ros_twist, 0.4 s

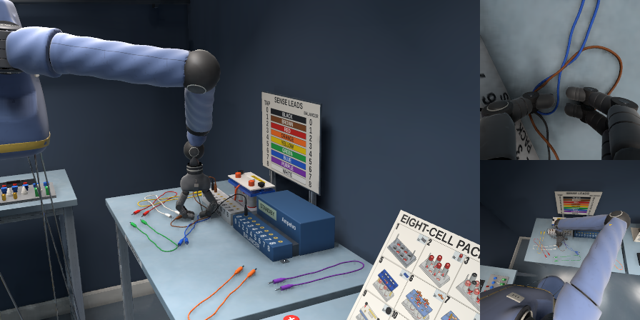R 659 -148 4, -1 0 -100, -94 34 1, 16, tips 0 -20 158, 15 19 160, -15 19 160. Base. Camera 89 -1854 690, 39 89 -25, 91 -41 -2

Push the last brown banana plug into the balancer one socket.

twist: {linear: {x: 0.001, y: 0.000, z: -0.004}, angular: {x: 0.00, y: 0.00, z: 0.00}}
gripper: {position: 0.017}
thumb: {thumb_x: 0.000, thumb_y: 0.000, thumb_z: 0.000}
index: {index_x: 0.000, index_y: 0.000, index_z: 0.000}
middle: {middle_x: 0.000, middle_y: 0.000, middle_z: 0.000}
cmd_vel: {linear: {x: 0.000, y: 0.000}, angular: {z: 0.000}}
